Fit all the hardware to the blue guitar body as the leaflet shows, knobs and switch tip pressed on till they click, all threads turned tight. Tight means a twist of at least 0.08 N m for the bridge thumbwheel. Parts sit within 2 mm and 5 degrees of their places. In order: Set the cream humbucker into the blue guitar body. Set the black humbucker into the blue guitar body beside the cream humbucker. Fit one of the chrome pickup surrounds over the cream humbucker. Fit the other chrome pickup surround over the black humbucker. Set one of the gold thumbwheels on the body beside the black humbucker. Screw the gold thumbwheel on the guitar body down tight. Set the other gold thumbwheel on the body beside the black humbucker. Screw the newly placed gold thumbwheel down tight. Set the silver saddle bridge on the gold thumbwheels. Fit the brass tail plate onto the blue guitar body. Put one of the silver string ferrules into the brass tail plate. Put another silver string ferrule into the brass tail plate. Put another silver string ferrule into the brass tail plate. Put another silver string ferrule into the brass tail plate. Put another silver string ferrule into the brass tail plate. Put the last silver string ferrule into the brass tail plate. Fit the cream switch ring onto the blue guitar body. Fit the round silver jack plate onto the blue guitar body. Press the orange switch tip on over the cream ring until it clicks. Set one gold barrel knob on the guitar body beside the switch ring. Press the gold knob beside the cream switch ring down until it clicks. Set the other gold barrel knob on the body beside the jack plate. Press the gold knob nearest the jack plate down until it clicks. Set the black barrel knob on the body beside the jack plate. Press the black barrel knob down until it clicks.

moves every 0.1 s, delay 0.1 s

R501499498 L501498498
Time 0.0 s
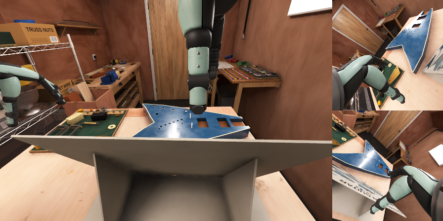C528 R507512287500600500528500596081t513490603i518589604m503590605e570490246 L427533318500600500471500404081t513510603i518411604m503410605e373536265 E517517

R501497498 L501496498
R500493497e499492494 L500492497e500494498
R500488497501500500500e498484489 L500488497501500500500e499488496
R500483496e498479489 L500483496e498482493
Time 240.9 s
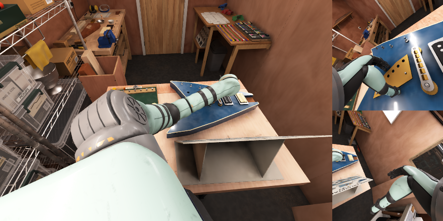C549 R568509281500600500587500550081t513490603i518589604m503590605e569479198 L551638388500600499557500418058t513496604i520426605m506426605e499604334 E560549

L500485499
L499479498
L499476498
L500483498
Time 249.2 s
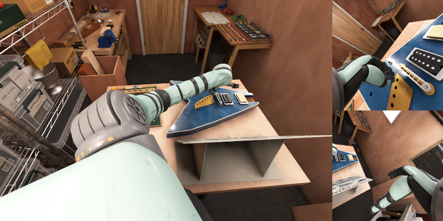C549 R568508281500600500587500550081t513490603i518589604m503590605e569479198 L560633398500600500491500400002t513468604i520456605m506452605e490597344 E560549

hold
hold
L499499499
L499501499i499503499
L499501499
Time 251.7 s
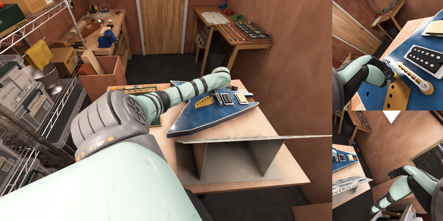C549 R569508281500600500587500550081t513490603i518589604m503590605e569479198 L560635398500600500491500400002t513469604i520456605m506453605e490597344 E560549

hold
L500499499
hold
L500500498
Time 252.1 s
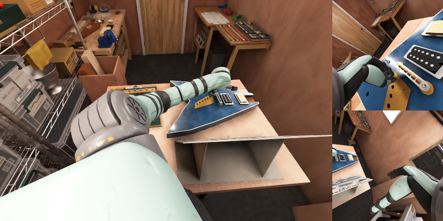C549 R569508281500600500587500550081t513490603i518589604m503590605e569479198 L560635398500600500491500400002t513469604i520456605m506453605e490597344 E560549

hold
Lm499505498
hold
hold
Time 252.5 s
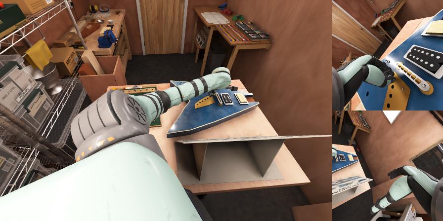C549 R569508281500600500587500550081t513490603i518589604m503590605e569479198 L560635398500600500491500400002t513468604i520456605m505452605e490597344 E560549

L500498499
L499497499
hold
L500497498
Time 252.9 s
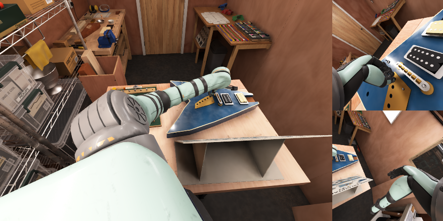C549 R569509281500600500587500550081t513490603i518589604m503590605e569479198 L560635398500600500491500400002t513468604i520456605m505452605e490597344 E560549

L500498498
L500499498
L500500498
L500501498
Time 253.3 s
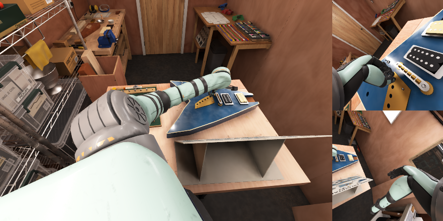C549 R569508281500600500587500550081t513490603i518589604m503590605e569479198 L560635398500600500491500400002t513468604i520456605m505452605e490597344 E560549

hold
L500501499
L500498499
hold
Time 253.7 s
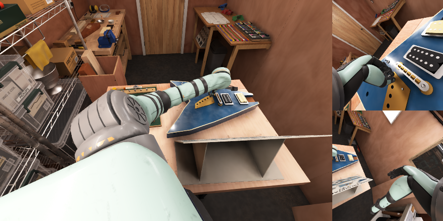C549 R569508281500600500587500550081t513490603i518589604m503590605e569479198 L561635398500600500491500400002t513468604i520456605m505452605e490597344 E560549

hold
hold
L499499498
hold
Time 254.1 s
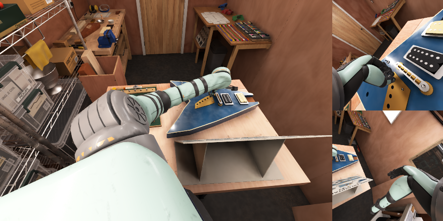C549 R569508281500600500587500550081t513490603i518589604m503590605e569479198 L560635398500600500491500400002t513468604i520456605m505452605e490597344 E560549

Lt498491496m500506497
hold
hold
L499500499
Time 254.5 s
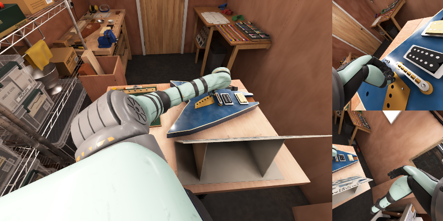C549 R569508281500600500587500550081t513490603i518589604m503590605e569479198 L560635398500600500491500400002t512468604i520456605m505452605e490597344 E560549

hold
L500499499
hold
L500500498
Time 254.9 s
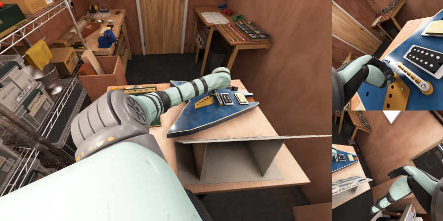C549 R569508281500600500587500550081t513490603i518589604m503590605e569479198 L560635398500600500491500400002t512468604i520457605m505452605e490597344 E560549

hold
L500499498
hold
hold
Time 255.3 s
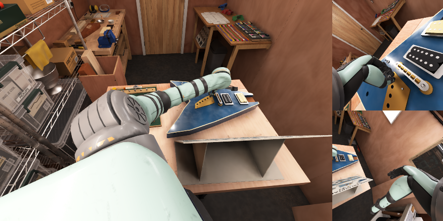C549 R569508281500600500587500550081t513490603i518589604m503590605e569479198 L561635398500600500491500400002t512468604i520457605m505452605e490597344 E560549

L500498499
L500497499
L499496498
hold
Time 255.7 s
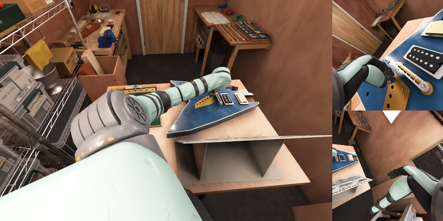C549 R569509281500600500587500550081t513490603i518589604m503590605e569479198 L560635397500600500491500400002t512468604i520457605m505452605e490597344 E560549

L500498497t500491497
L500500497
hold
L499500499
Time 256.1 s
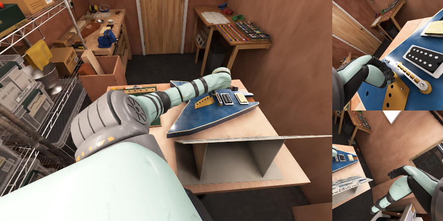C549 R569508281500600500587500550081t513490603i518589604m503590605e569479198 L561635397500600500491500400002t512468604i520457605m505452605e490598343 E560549

L499500499
hold
L500500498
hold
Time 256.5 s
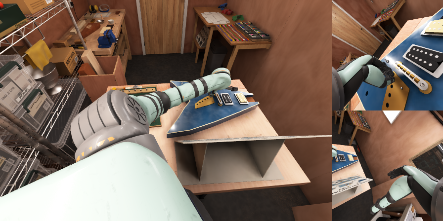C549 R569508281500600500587500550081t513490603i518589604m503590605e569479198 L560636397500600500491500400002t512468604i520457605m505452605e490598343 E560549

L500500498
L500500499
L499500499
L499500498
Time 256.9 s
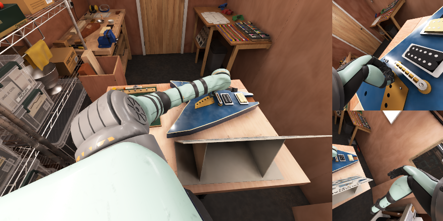C549 R569508281500600500587500550081t513490603i518589604m503590605e569479198 L560637397500600500491500400002t512468604i520457605m505452605e490598343 E560549

hold
hold
Lt501492498m500506498
L500499499t500497499i500501500m500502499
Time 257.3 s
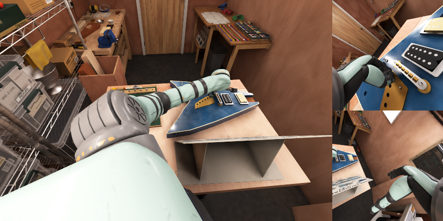C549 R569508281500600500587500550081t513490603i518589604m503590605e569479198 L560637397500600500491500400002t512468604i520457605m505452605e490598343 E560549

Lt500501500i500499500m500499500
Li500499500
Lt500502500i500498500m500498500
Lt500502500i500497500m500498500
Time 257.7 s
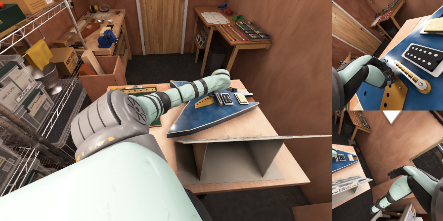C549 R569508281500600500587500550081t513490603i518589604m503590605e569479198 L561637397500600500491500400004t512470604i520456605m505450605e490598343 E560549

Lt500505500i500494500m500495500
Lt500508500i501489500m500493500
Lt501509500i500488500m500493500
Lt501508501i500489501
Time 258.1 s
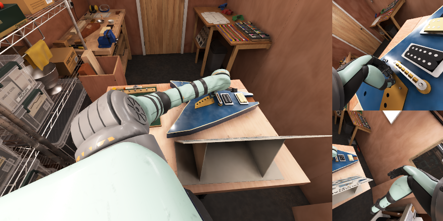C549 R569509281500600500587500550081t513490603i518589604m503590605e569479198 L561637397500600500491500400018t512475604i520447604m505444605e490598343 E560549

L499498498t501506501m500500501
L499496498t500501501i500497501m500500501
L500492499t501490498i500503499m500503499
L500488499t501488498i500505499m500503498
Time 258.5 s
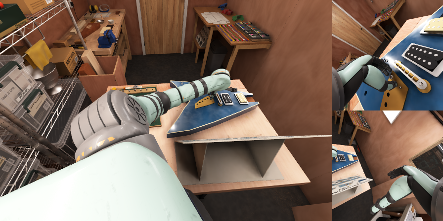C549 R569508281500600500587500550081t513490603i518589604m503590605e569479198 L560636397500600500491500400023t513478604i520441605m505443605e490598343 E560549

L499485499t500499500i500501500m500501500
L488482501t500499500i500501500m500501500
L474480504501499500500t501487495i499507498m500508497
L460485508501498500500t499503500i500500501m500499500
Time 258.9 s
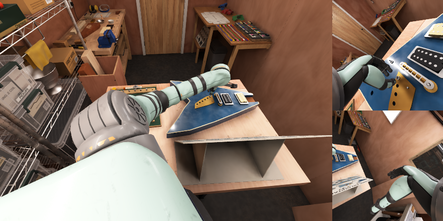C549 R568509281500600500587500550081t513490603i518589604m503590605e568479198 L555629398500600500492500400012t514470603i520445604m505447604e485597345 E560549

L451492510500497500500t499506502i500500501m500498501
L447496511
L447497511500498501500e456494502
L448497510500497501500
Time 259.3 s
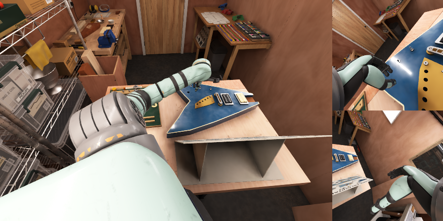C549 R569508281500600500587500550081t513490603i518589604m503590605e569479198 L533628404500600501495501400018t512476605i520445605m505445605e466597345 E560549

L449497510500497500500
L449497510500497500500
L448498511500497500500
L447498511500497501500
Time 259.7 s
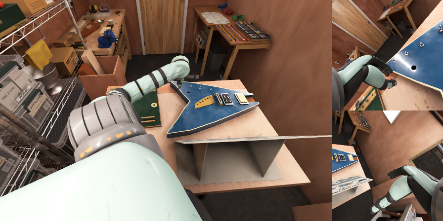C549 R569509281500600500587500550081t513490603i518589604m503590605e569479198 L510627409501600500499500400019t512476605i520445605m505445605e448593343 E560549

L447499511500497501500
L448499511500497500500
L448499511500497500500
L448499510
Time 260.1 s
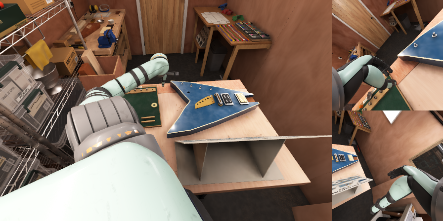C549 R569509281500600500587500550081t513490603i518589604m503590605e570479198 L487628414501600500504500400019t512476605i520445605m505445605e434589338 E560549

L450500510500498501500
L455501509500497501500
L461502508
L470507505501498500500
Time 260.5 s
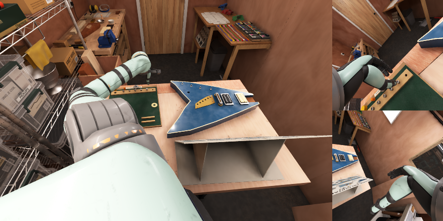C549 R569508281500600500587500550081t513490603i518589604m503590605e570479198 L467629419500600500506500400019t512476605i520445605m505445605e426586334 E560549

L480512503
L490513501
L496511500
L500505499
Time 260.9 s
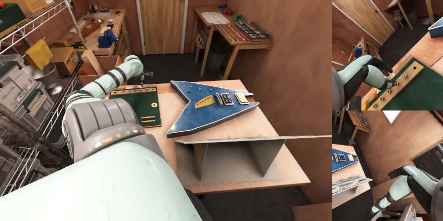C549 R569508281500600500587500550081t513490603i518589604m503590605e570479198 L461634420500600500508500400019t512476605i520445605m505445605e426587332 E560549

hold
hold
hold
hold
L507504499
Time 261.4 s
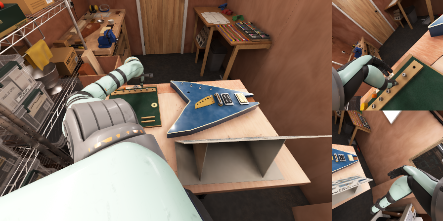C549 R569508281500600500587500550081t513490603i518589604m503590605e570479198 L462635420500600501508501400019t512476605i520445605m505445605e426588332 E560549

L514510500499499500500
L515512500
L511511500
L506509499
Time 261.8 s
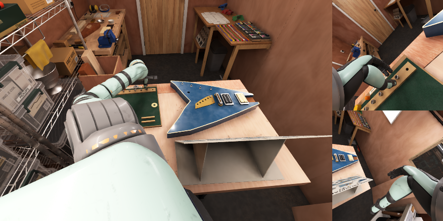C549 R569509281500600500587500550081t513490603i518589604m503590605e570479198 L467641420500600499509499400019t512476605i520445605m505445605e430591333 E560549

L502507499
L500506498
L499504498
hold
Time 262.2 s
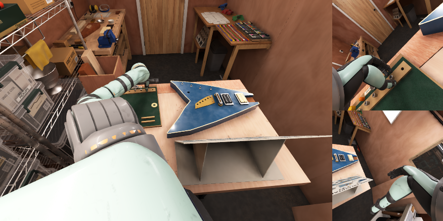C549 R569509281500600500587500550081t513490603i518589604m503590605e570479198 L467644420500600499509499400019t512476605i520445605m505445605e431593333 E560549

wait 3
Lt500496500i500503500m500502500
L500498499t500493500i500505500m500504500
Li500505500m500504500
Lt500494500i500505500m500504500
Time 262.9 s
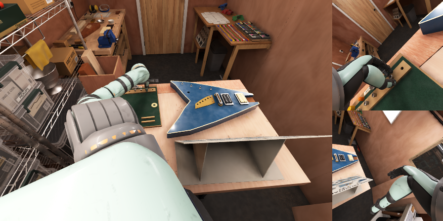C549 R569509281500600500587500550081t513490603i518589604m503590605e570479198 L467644420500600500509500400012t512472605i520448605m505447605e431593333 E560549

Lt500494500i500505500m500504500
Lt500496500i500506500m500504500
Lt500500499i500501499m500505500
Lt501495498i500502499m500501499
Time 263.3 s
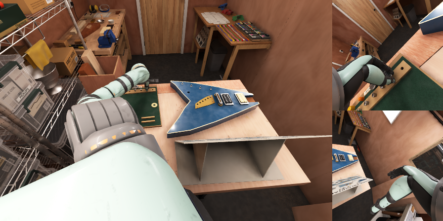C549 R569509281500600500587500550081t513490603i518589604m503590605e570479198 L467644421500600500509500400005t512469606i520453606m505451605e431593333 E560549

Lt501489497i499503499m500501499
Lt501486496i499505498m500502498
Lt501490497i499505498
Lt501490497m500504498
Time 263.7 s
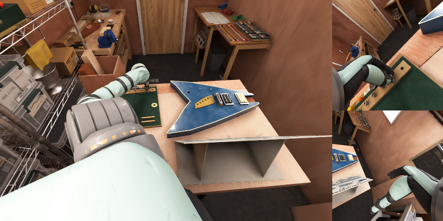C549 R569509281500600500587500550081t513490603i518589604m503590605e570479198 L467644420500600500509500400003t512467605i520453605m505451605e431593333 E560549

hold
L500495499
L500492499t502489497
L500489499m500505498
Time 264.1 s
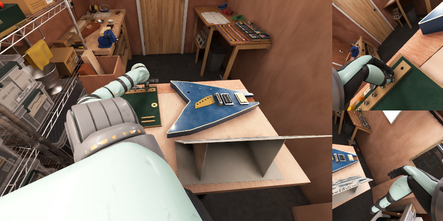C549 R569509281500600500587500550081t513490603i518589604m503590605e570479198 L467643420500600500509500400003t512467605i520453605m505451605e431592333 E560549

L500486499t502489496
L501478499
L502469498i498505498
L510466495500497501500
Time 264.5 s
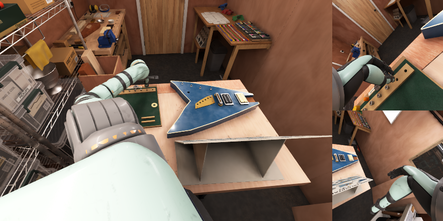C549 R569509281500600500587500550081t513490603i518589604m503590605e570479198 L468636421500600500509500400003t512467605i521453605m506451605e429589334 E560549

L521470492500495501500t502489496m499506497
L534480490500493500500i499506498
L545490487499490500500
L549495485499489500500
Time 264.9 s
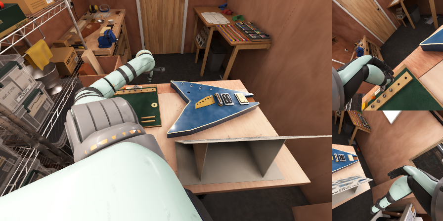C549 R569508281500600500587500550081t513490603i518589604m503590605e570479198 L479626417500600500518500402002t513467605i520453605m505451605e436589339 E560549

L549497485500489500500
L549497485500489500500
L548497485500489500500
L548498484500490500500
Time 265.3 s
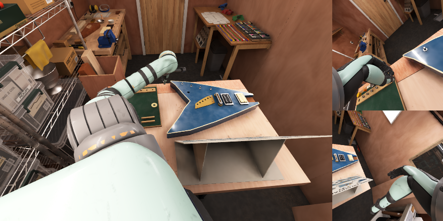C549 R569509281500600500587500550081t513490603i518589604m503590605e569479198 L500625411499600499534499406002t513467605i520454605m505451605e453595344 E560549

L548498484500490500500e549511504
L548498484500489500500e551509501
L548498485500489499500
L548499485500489499500
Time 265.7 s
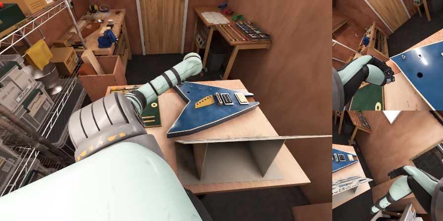C549 R569508281500600500587500550081t513490603i518589604m503590605e569479198 L522625405500600499549499413002t513467605i520454605m505451605e476599344 E560549

L547500484501489500500
L546499484501490500500
L544500485500490500500
L538502487500491500500
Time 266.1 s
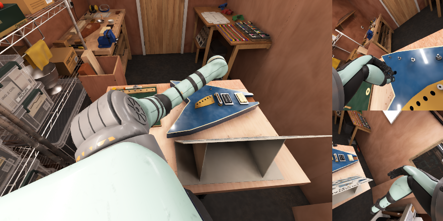C549 R569508281500600500587500550081t513490603i518589604m503590605e569479198 L543625399500600499563500422002t513467605i520454605m505451605e499598340 E560549

L531504489501493500500
L522509492501495500500
L513513495
L505512496500499499500
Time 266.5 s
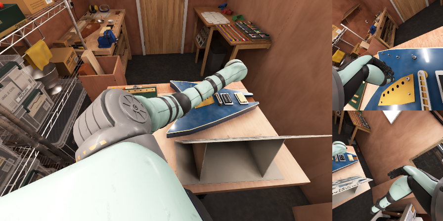C549 R568508281500600500587500550081t513490603i518589604m503590605e568479198 L555629395499600500570500429002t513467605i520454605m505451605e510594337 E560549

L500509498
hold
Lt500489496
hold
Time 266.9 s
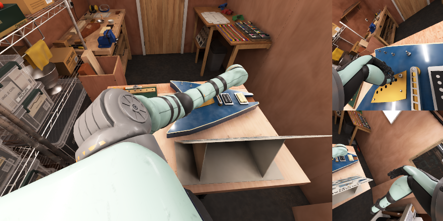C549 R568508281500600500587500550081t513490603i518589604m503590605e569479198 L556633395500600500571500429002t513467605i520454605m505451605e510594337 E560549

hold
L500499498
L500500497
L500500496
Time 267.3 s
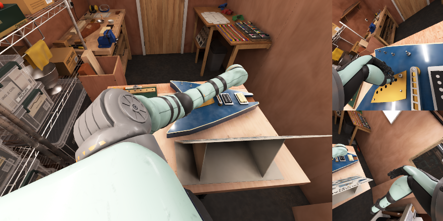C549 R568508281500600500587500550081t513490603i518589604m503590605e569479198 L556633395500600499571500429002t512466605i520454605m505451605e510594337 E560549

L500500496e500498501
L500501496e500498502
L500501497
hold
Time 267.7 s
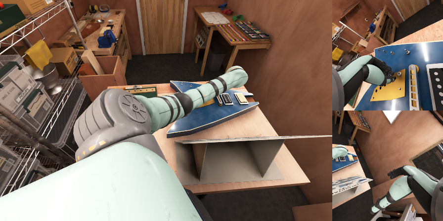C549 R568509281500600500587500550081t513490603i518589604m503590605e569479198 L556635394500600500571500429002t512466605i520454605m505451605e509594337 E560549

L500499499
L500500499
L499500498
L499499498
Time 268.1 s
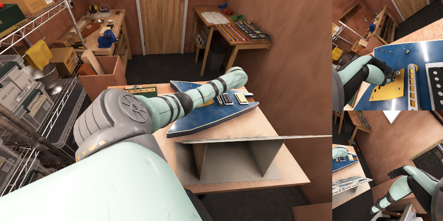C549 R568509281500600500587500550081t513490603i518589604m503590605e569479198 L556636394500600499571500429002t512466605i520454605m505451605e509594337 E560549

L499499498
L499500498
L500500498
L500500498
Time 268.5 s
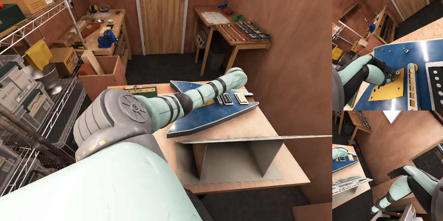C549 R568509281500600500587500550081t513490603i518589604m503590605e569479198 L556636394500600499571500429002t512466605i520454605m505451605e509594337 E560549

L499500498
L499501498
hold
hold
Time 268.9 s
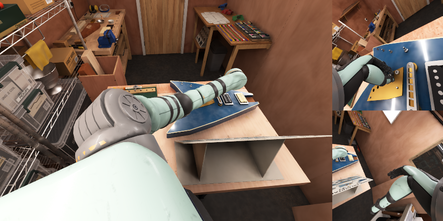C549 R568509281500600500587500550081t513490603i518589604m503590605e569479198 L556637394500600500571500429002t512466604i520454605m505451605e509594337 E560549

Lt501492498i499504499m500505498
Lt500497499i500501499m500502499
Lt500501500i500499500m500499500
Lt500501500i500499500m500499500
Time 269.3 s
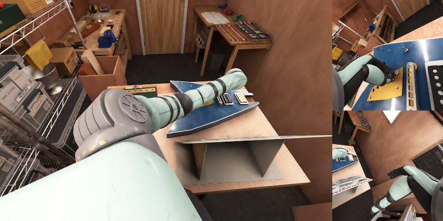C549 R568509281500600500587500550081t513490603i518589604m503590605e569479198 L556637394500600500571500429003t512467605i521453605m505451605e509594337 E560549

Lt500502500i500498500m500498500
Lt500503500i500498500m500498500
Lt500508500i500494500m500494500
Lt500511500i500492500m500492500
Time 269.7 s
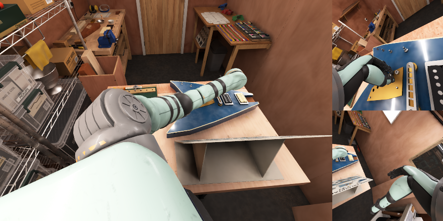C549 R568509281500600500587500550081t513490603i518589604m503590605e569479198 L556637394500600500571500429007t512468604i521451605m505448605e509594337 E560549

Lt500511500i500492500m500494500
Lt501509500i499494500m500499500
L500498499t501506500m500503500
L500495499t501499500i499500500m500501500
